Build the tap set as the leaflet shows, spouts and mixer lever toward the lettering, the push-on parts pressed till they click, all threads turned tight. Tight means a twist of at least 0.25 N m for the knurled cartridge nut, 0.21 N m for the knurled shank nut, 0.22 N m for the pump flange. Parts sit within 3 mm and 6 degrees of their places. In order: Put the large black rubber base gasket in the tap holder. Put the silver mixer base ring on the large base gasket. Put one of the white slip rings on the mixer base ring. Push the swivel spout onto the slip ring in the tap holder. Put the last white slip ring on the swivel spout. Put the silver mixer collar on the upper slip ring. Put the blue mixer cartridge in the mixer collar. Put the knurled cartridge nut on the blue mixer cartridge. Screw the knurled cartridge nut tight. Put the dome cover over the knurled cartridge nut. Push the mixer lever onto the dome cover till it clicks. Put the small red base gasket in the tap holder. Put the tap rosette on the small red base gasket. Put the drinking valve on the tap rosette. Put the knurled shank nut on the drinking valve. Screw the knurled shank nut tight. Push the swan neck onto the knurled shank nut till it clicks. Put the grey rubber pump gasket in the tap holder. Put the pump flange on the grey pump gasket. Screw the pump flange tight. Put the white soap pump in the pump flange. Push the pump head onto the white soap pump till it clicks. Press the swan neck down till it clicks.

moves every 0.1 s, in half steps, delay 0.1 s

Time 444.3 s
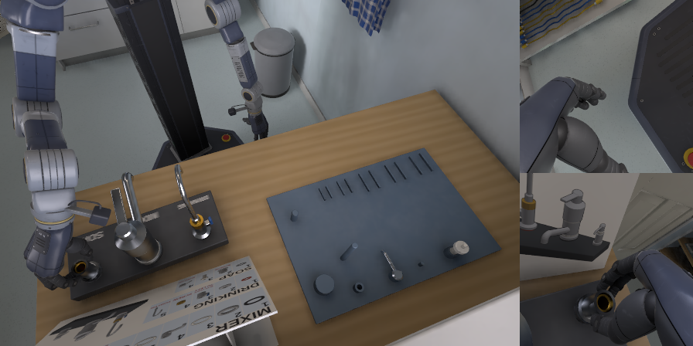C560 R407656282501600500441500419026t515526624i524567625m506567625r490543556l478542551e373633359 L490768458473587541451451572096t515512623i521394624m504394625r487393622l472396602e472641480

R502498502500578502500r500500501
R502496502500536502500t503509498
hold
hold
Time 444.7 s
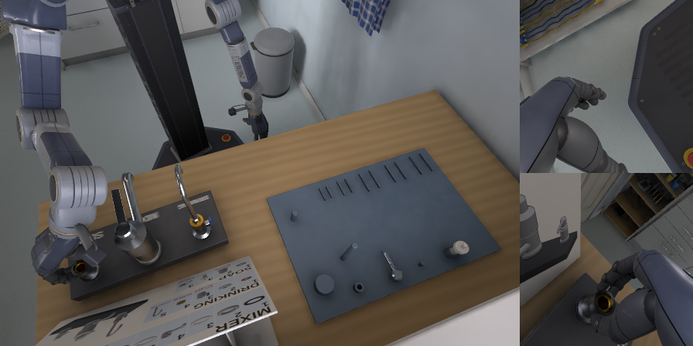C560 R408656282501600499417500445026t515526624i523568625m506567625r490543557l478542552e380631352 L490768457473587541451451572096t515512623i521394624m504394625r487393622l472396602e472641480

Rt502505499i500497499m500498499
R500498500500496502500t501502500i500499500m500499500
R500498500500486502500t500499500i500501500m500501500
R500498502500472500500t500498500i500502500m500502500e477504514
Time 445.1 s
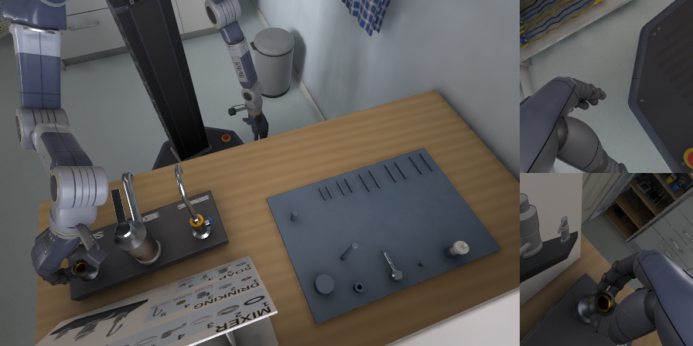C560 R408656282500600499421500438029t515524625i524568625m506568625r490543557l478542552e379631353 L490768458473587541451451572096t515512623i521394624m504394625r487393622l472396602e472641480

R500498502500442500500t500497500i500504500m500504500
R500500502500412500500i500503500
R498500504500400500500e446512561
R498498504500398500500t500499500r500499502l500499501
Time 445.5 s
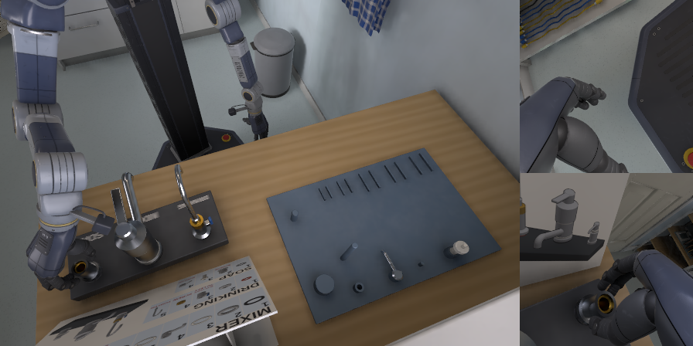C560 R408656282500600500466500406035t515522625i524571625m506571625r490543557l478542552e369633363 L490768458473587541451451572096t515512623i521394624m504394625r487393622l472396602e472641480

R500498502500398500500m500501500l500500503
R500498502500398500500r500497504l501498505e446480519
R498500502500398498500i500501500r500497504l501499503
R498500502500400498500r500498504l500500502
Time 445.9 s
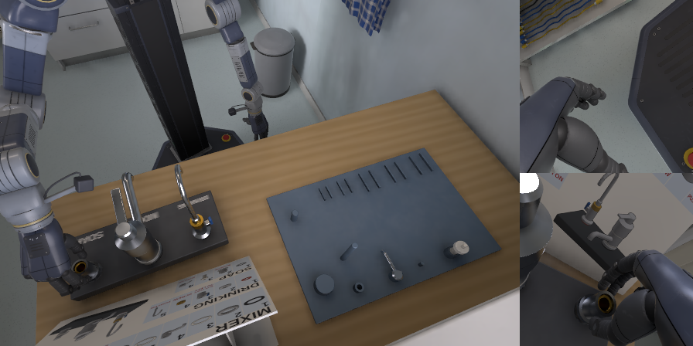C560 R408656282499600500542500409036t515522624i524572625m506572625r490540561l478540556e358629368 L490768457473587541451451572096t515512623i521394624m504394625r487393622l472396602e472641480

R498498502500400498500l500500502
R498498500500398498500r500500502
R500498500502398500500r500500502
R500496500502398500500l500500501
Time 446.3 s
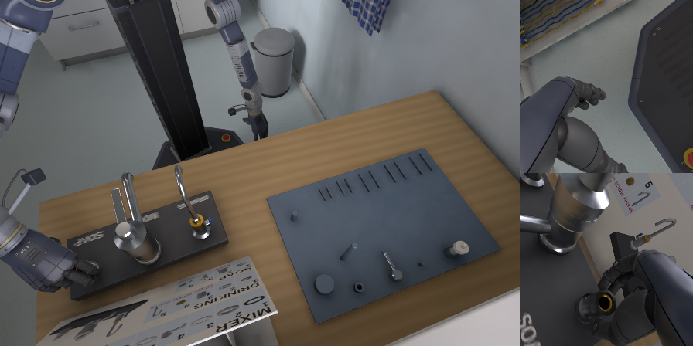C560 R407656282499600500594501465036t515522624i524572625m506572625r490539564l478540558e353619357 L490768458473587541451451572096t515512623i521394624m504394625r487393622l472396602e472641480

R502496502500398498500r500501501l500500501e524440417
R502498502500400498500r500501501
R500498502500400500500
R500498502500398500500l501499501
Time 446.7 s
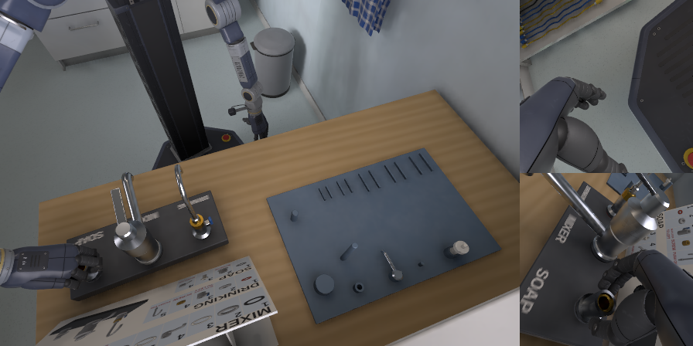C560 R407656282500600500591500541036t515522624i524572625m506572625r490540566l478540559e361606339 L490768457473587541451451572096t515512623i521394624m504394625r487393622l472396602e472640480

R500496502500398500500
R500496504500406500500
R500496504498442502500
R500498502498480502500
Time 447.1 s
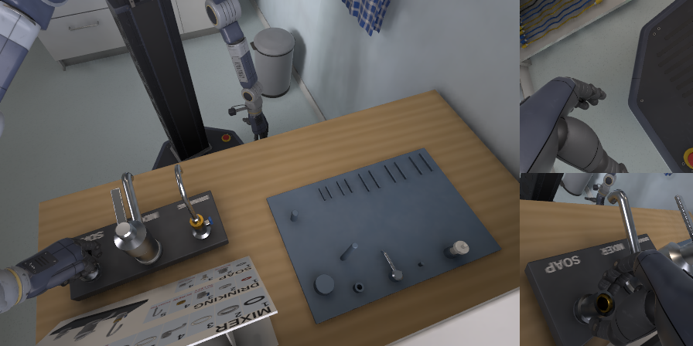C560 R408656282500600500549500587036t515522624i524572625m506572625r490540566l479539560e376597328 L490768457473587541451451572096t515512623i521394624m504394625r487393622l472396602e472640480

hold
hold
hold
hold
R500498502500502500500t500505500i500495500m500495500
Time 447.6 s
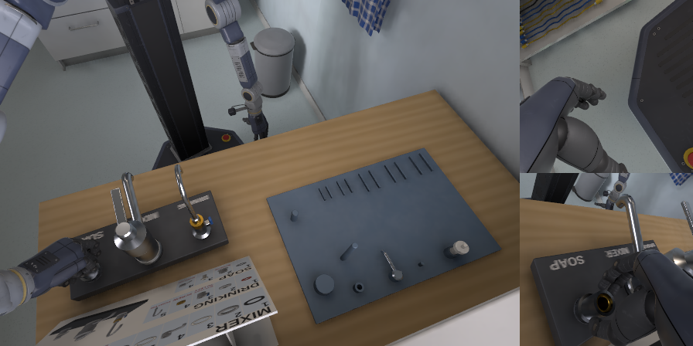C560 R408656282500600500548500588036t515522624i524572625m506572625r490540566l479539560e377597327 L490768458473587541451451572096t515512623i521394624m504394625r487393622l472396602e472640480

R498498504500506500500e492496501
R498500504500514500500
R500500502500528500500t500507498m500498499l500500499
R500500502500558500500t501512497i499496499m500496498r500500497l500500497
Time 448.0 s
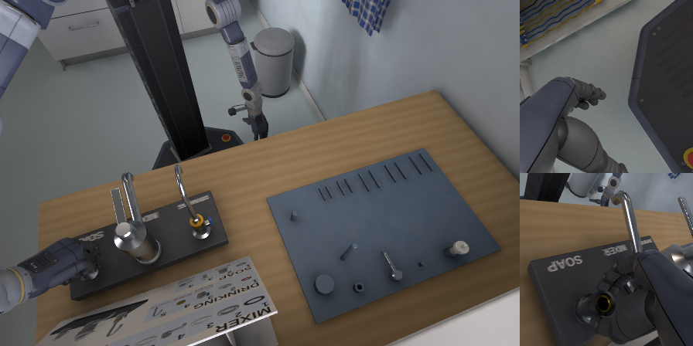C560 R408656282500600500558500581028t514525624i524568625m506568625r490540566l479539559e374597329 L490768458473587541451451572096t515512623i521394624m504394625r487393622l472396602e472640480

R500500504500586500500t502514496i499495498m500495498l501500497
R498498504500600500500t503511498i499495499m500496499r500500497e418554570
R500498504498602500500t504512497m500496499r500500497l501501497
R501498506498602500500t504513497i499494499m500494498
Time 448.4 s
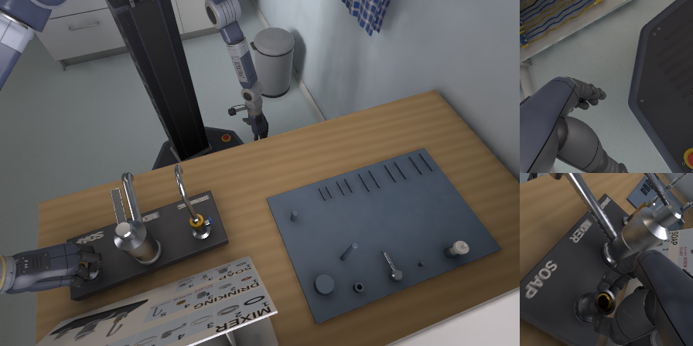C560 R407656282499600500597501524026t514527624i524568625m506568625r490540562l479539556e358609343 L490768457473587541451451572096t515512623i521394624m504394625r487393622l472396602e471641480

R500498504500602498500t504512497r500500497l500500498e458556586
R502498504500602498500t504511497m500495498r500500497l500500498
R502498504500602500500t503510498i499495499l500500498
R502498504498602500500m499496499r500501498l500501498
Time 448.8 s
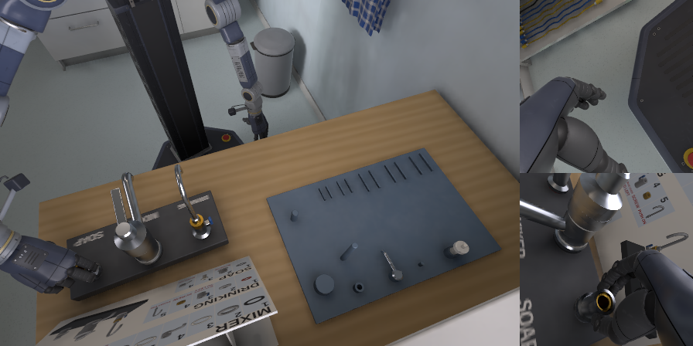C560 R407656282500600501586501448026t514527624i523568625m507567624r491540559l479540553e352620360 L490768457473587541451451572096t515512623i521394624m504394625r487393622l472396602e472641480

R502498504498602500500
R504498504498602500500r499501499l500501499
R504498504500602502500t503509498m500497499r499501499l500501499e541536512
R504498502500602502500
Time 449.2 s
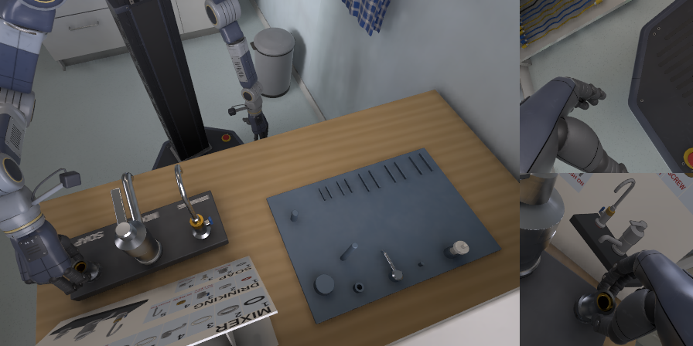C560 R407656282500600501525501403026t514527624i523568625m506568625r490541557l479541552e358630368 L490768458473587541451451572096t515512623i521394624m504394625r487393622l472396602e472641480

R504498502498602502500t503508498i500496499r500501499l500501499
R502498502498602502500r500501499e554506457
R502498500500602502500r500502499
R502498500500602502500t503509498
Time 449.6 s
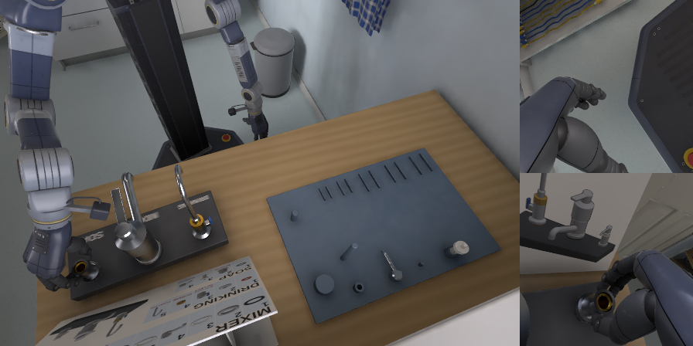C560 R407656282501600501449501414027t514526624i523568625m506567625r490542556l478542551e370632360 L490768458473587541451451572096t515512623i521394624m504394625r487393622l472396602e472641480

R502498500498594502500e560480438
R502498502498558502500t503511498i499495499
R502496502500520502500t503513497i499494499m500495499
R500496500
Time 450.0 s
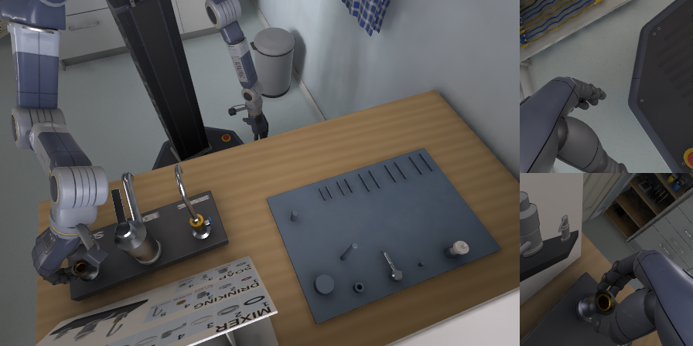C560 R408656282500600500417500445026t514527624i523568625m506568625r490543556l478542551e379629351 L490768458473587541451451572096t515512623i521394624m504394625r487393622l472396602e472640480

Rt504511497
Rt503508498i500495499m500496499
R500498500t501503500i500499500m500499500
R500498500500494500500t500499500i500501500m500501500
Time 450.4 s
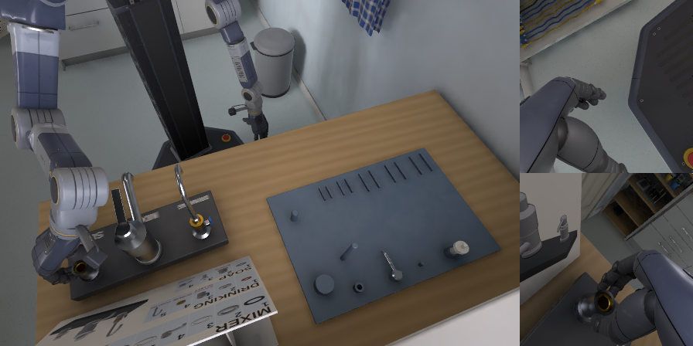C560 R408656282500600500417500445027t514526624i524568625m506567625r490543556l478542551e379629351 L490768458473587541451451572096t515512623i521394624m504394625r487393622l472396602e472640480

R500498500500484500500t500499500i500503500m500503500
R500498502500472500500t500498500i500504500m500504500
R500498502500442500500e461512534
R498500502500414500500
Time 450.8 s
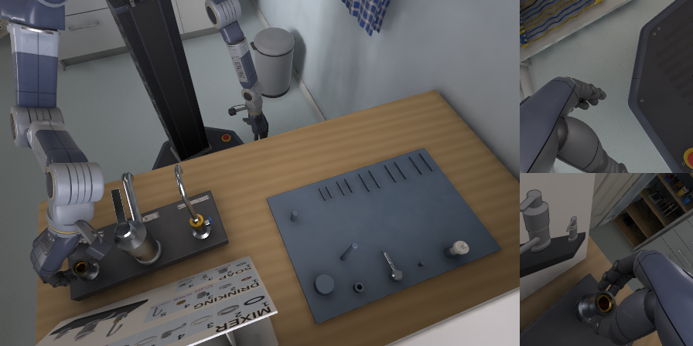C560 R408656282500600500434500425033t514524624i523572626m506571625r490543556l478542551e374631356 L490768457473587541451451572096t515512623i521394624m504394625r487393622l472396602e472641480

R498500504500402500500t501498500r500499502l500499501e442512562
R500498504500398500500
R500498502500398500500l501497503e446490541
R500498500498398498500r500498506l501499505
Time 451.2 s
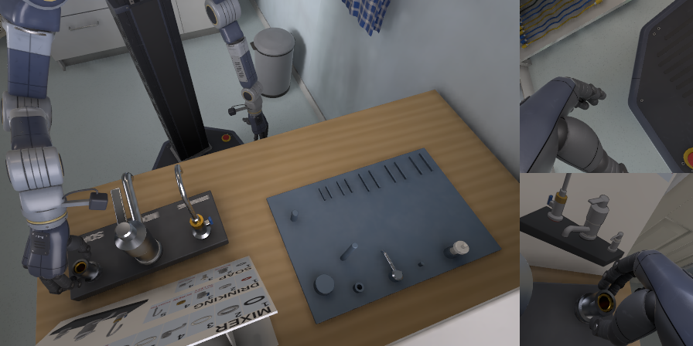C560 R408656282499600501504501400035t515522624i523572626m506572625r490542558l478540552e362631367 L490768458473587541451451572096t515512623i521394624m504394625r487393622l472396602e472640480

R500498502500398498500l500499503
R498500502500398498500r500500504l500500502
R498498500500398498500m501501500r500500503l500500502
R498498500500398498500
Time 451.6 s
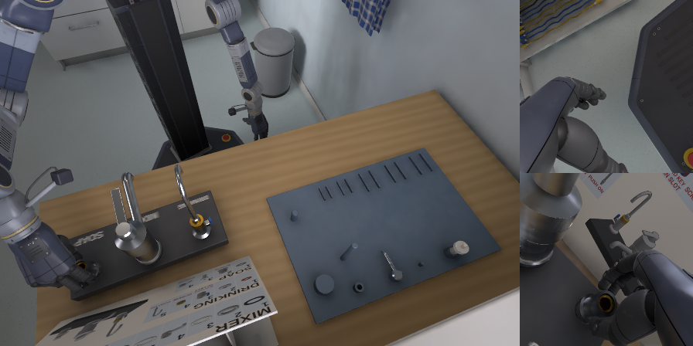C560 R408657282499600500573501432035t515522624i523572626m506572625r490541563l478539556e352623364 L490768457473587541451451572096t515512623i521394624m504394625r487393622l472396602e472640480

R500498502500398498500r500500502
R500496502500398498500r500500502l500500502
R502496502500398500500e526442415
R502498502500398500500
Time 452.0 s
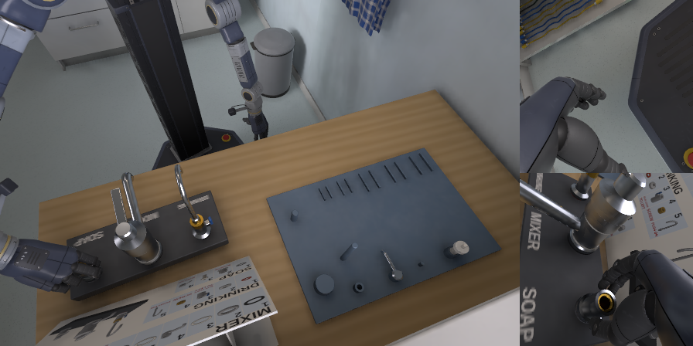C560 R407657282499600500600501503036t515522624i523572626m507573625r490540566l478539559e354612348 L490768457473587541451451572096t515512623i521394624m504394625r487393622l472396602e472640480

R500498502500400500500l501500501
R500496502500400500500
R500496502500398500500
R500498502500406500500
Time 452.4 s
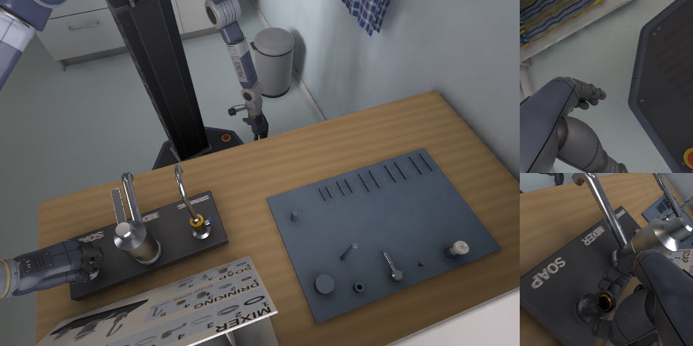C560 R407656282500600500569500573036t515522624i523572626m507573625r490540566l479539559e370600331 L490768457473587541451451572096t515512623i521394624m504394625r487393622l472396602e472640480

R500498502500442500500e553466467
R500498504500480502500
hold
hold
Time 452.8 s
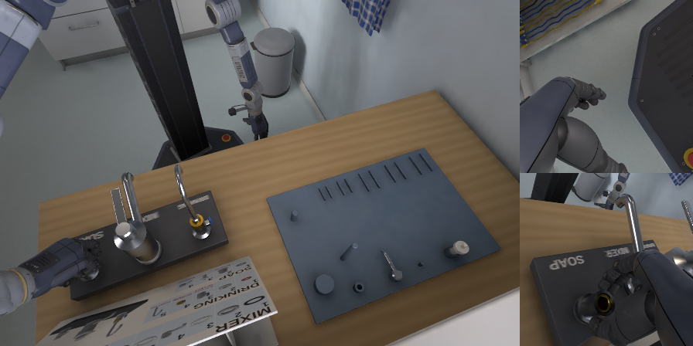C560 R408656282500600500548500588036t515522624i523572626m507573625r490540566l479539559e376596327 L490768458473587541451451572096t515512623i521394624m504394625r487393622l472396602e472641480

hold
hold
R500498502500502500500t500505500i500495500m500495500
R500498502500506500500
R498498502500514500500t500501500i500499500m500499500
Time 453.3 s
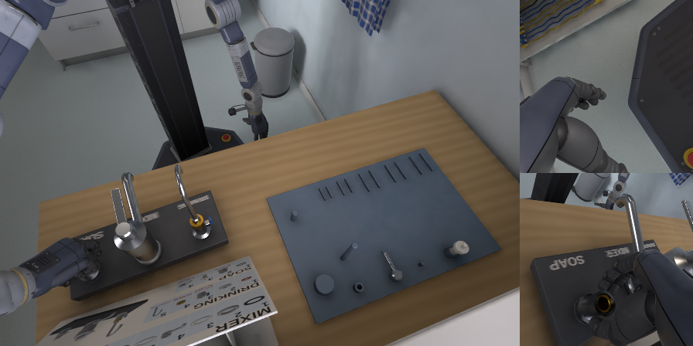C560 R408656282500600500549500587031t515524624i523570626m507570625r490540566l479539559e376596327 L490768458473587541451451572096t515512623i521394624m504394625r487393622l472396602e472641480

R500498504500528500500t501507498i500498499m499499499r500500498l500500499
R500500504498558500500t502512497i500495498m499496498r500500497l500500497
R500500502498586500500t502517496i499493498m499493498
R498498504500600500500t503519495i499492498m500493498r500500497l501500497e420552568
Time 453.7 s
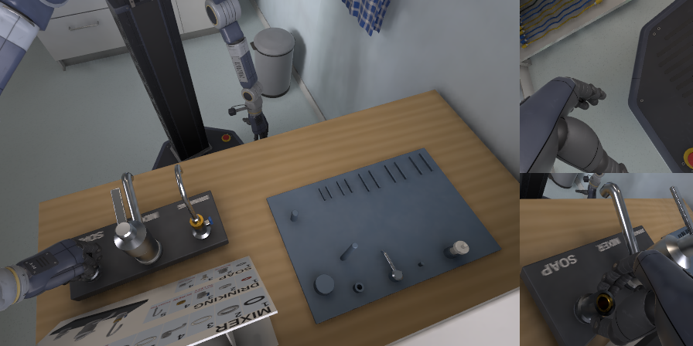C560 R408657282499600500575501566026t514526624i524568625m506567624r490540564l479540557e365602334 L490768457473587541451451572096t515512623i521394624m504394625r487393622l472396602e472641480

R500498504500602500500r500500497
R502498504500602498500t504518495i499490498m500492498r500500497l501501498
R502498504498602498500t504517496i499491498m500493498r500500497l500500498e456554587
R502498504498602500500t504515496i499492498m500494498r500500497l500500498
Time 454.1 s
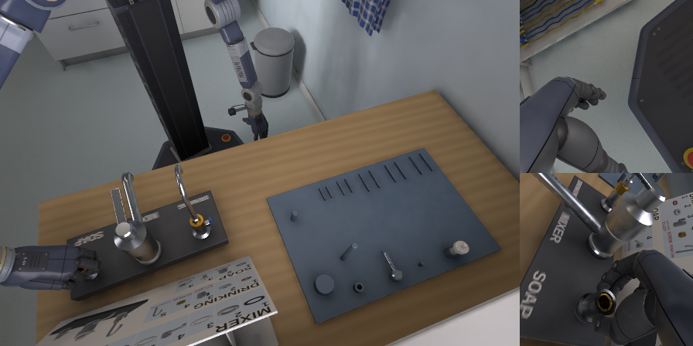C560 R407657282500600501600500495025t513527624i524567625m506567625r490540561l479540555e352614352 L490768458473587541451451572096t515512623i521394624m504394625r487393622l472396602e472641480

R502498502500602500500t504513497i499494499m500495498l500500498
R502498502500602500500t504510498i499495499m500496499r500501497l500501498
R502498504498602500500t504509498i499496499m500497499
R502498504498602500500t503507498m500498499l500501499
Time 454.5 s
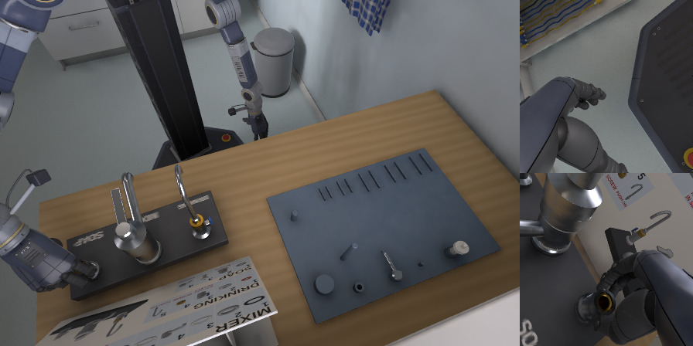C560 R407657282500600501567501426026t514527624i524567625m506567625r491541558l479541552e352624366 L490768458473587541451451572096t515512623i521394624m504394625r487393622l472396602e472640480

R504498502498602500500t503506499i499497499r499501499e539538512
R504498502498602502500m500498499r499502500
R502498502498602502500t504509498i499496499m500497499
R502498502500602502500t504511498i499495499r500501500e558508456
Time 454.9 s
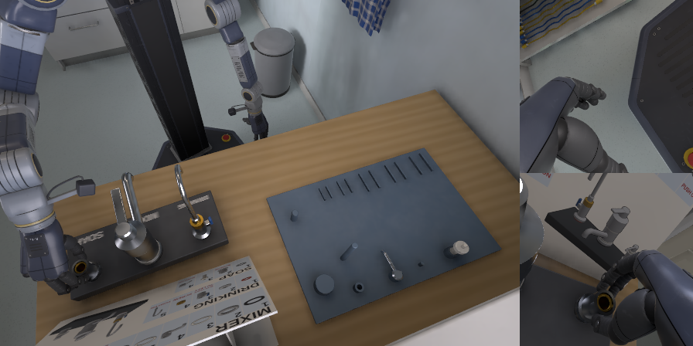C560 R407657282501600500486500401027t514526624i524568625m506567624r490543557l478541551e363632365 L490768458473587541451451572096t515512623i521394624m504394625r487393622l472396602e471641480

R502498500500602502500r500501499
R502498500498602502500i499494499m500496499e562486434
R502498500498596502500
R502498500500560502500t503510498i499495499
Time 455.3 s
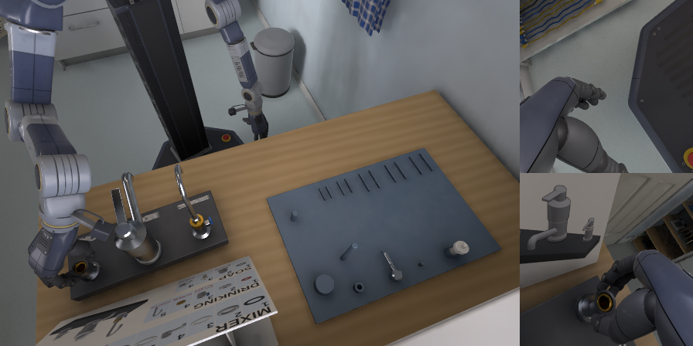C560 R408657282501600500427501431026t514526624i524567625m506567625r490543556l478541551e376630353 L490768458473587541451451572096t515512623i521394624m504394625r487393622l472396602e472641480

R500496500500520502500t503509498i499496499m500497499
Rt504507498m500498499
R500498500t504506499i499497500
Rt503505499i500498499r500499500
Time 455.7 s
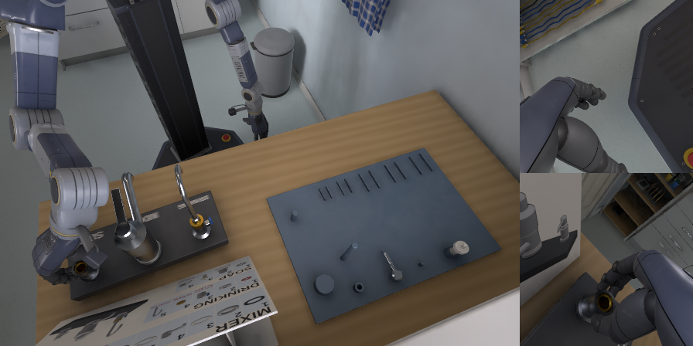C560 R408657282500600500416500445027t515526624i524568625m506567625r490543556l478541551e378629351 L490768458473587541451451572096t515512623i521394624m504394625r487393622l472396602e472641480

R500498500500498500500t500502500i500499500m500499500r500499500
R500498500500494500500t499500500i500501500m500501500r500501500
R500498502500486500500t499498500i500502500m500502500r500501500
R500498502500472500500t500497500i500504500m500504500
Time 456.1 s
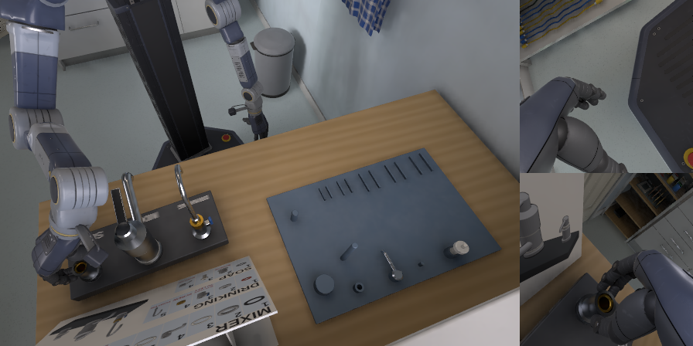C560 R408657282500600500421500438030t514524624i524569625m506569625r490543557l478541551e377629352 L490768458473587541451451572096t515512623i521394624m504394625r487393622l472396602e472641480

R500498502500442500500i500503500e459508534
R498498502500414500500t500498500r500499501l500500501
R498500504500400500500t501499500r500499502e439510560
R500500504500398500500t501499500r500497504l500498505
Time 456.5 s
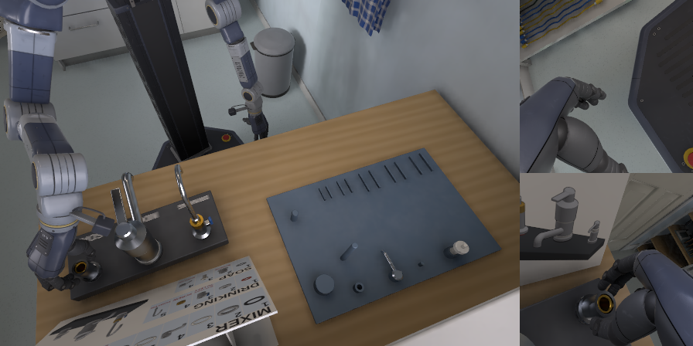C560 R408657282500600501466501406035t514522624i524572625m506572625r490542558l478541552e366631362 L490768457473587540451451572096t515512623i521394624m504394625r487393622l472396602e472641480

R500498502500398500500r500499503l500499503e441488540
R500498500498398498500r500497504
R498498502500398498500r500498503l500500502
R498498502500398498500i500501500r500499503
